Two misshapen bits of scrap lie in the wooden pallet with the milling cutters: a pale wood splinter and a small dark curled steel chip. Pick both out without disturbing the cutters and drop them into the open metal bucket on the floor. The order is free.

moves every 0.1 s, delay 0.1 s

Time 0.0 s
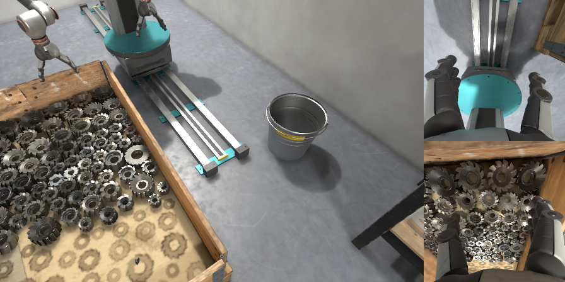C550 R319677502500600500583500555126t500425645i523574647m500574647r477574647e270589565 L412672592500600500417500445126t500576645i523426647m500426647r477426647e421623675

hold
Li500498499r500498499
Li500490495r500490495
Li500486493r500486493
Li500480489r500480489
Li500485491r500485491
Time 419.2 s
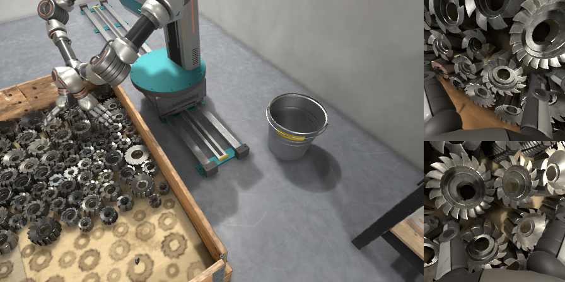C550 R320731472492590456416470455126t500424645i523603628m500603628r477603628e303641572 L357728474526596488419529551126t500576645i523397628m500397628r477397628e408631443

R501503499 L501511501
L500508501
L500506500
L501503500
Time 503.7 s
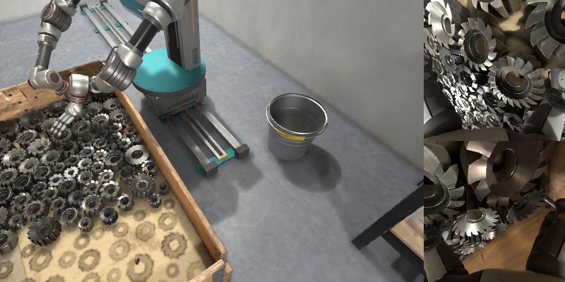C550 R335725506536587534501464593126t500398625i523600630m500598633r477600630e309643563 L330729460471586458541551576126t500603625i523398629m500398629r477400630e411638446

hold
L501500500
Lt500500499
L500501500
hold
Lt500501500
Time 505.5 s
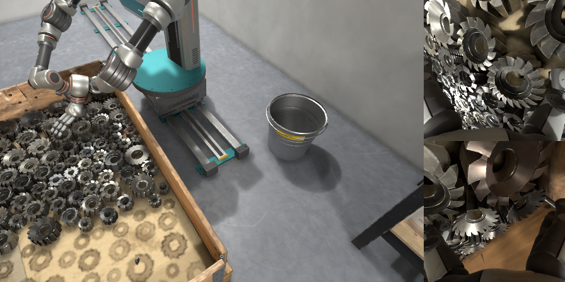C550 R336725506536587534501464593126t500398625i523600630m500598633r477600630e309643563 L331730460471586458541550576126t500602625i523398629m500398629r477400630e412639446

hold
L500501500499500500500
L499501501
hold
L499501501
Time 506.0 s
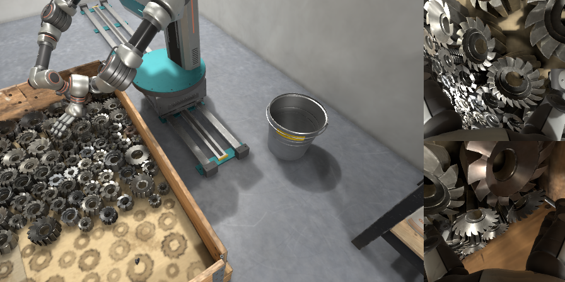C550 R336725506536587534501464593126t500398625i523600630m500598633r477600630e309643563 L330730460472586458541550576126t500602625i523398629m500398629r477400630e411639446

L499501501
L498501502t500501500
hold
L499501501
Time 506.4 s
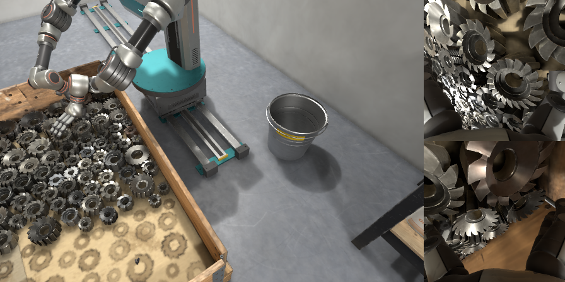C550 R336725506536587534501464593126t500398625i523600630m500598633r477600630e309643563 L330730461472586458541550576126t500602625i523398629m500398629r477400630e411639446

L500501501
Lt500499501
L500501500
Lt500499501
hold
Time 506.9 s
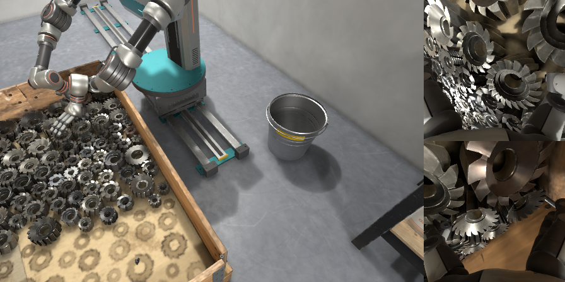C550 R336725506536587534501464593126t500398625i523600630m500598633r477600630e309643563 L330729461472586458541550576126t500603624i523398629m500398629r477400630e410639447

Lt500498501
hold
L500501500
L499501500
hold
L499501501
L499501501
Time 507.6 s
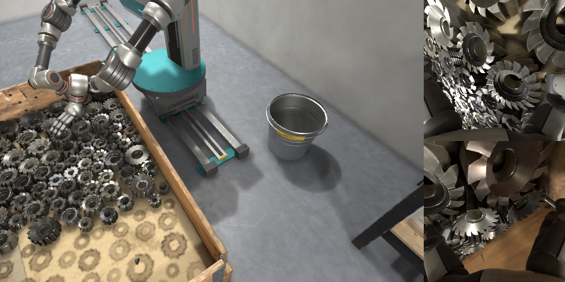C550 R336725506536587534501464593126t500398625i523600630m500598633r477600630e309643563 L329730461472586458541550576126t500602625i523398629m500398629r477400630e410639447

L498501501
hold
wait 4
Lt500501500
hold
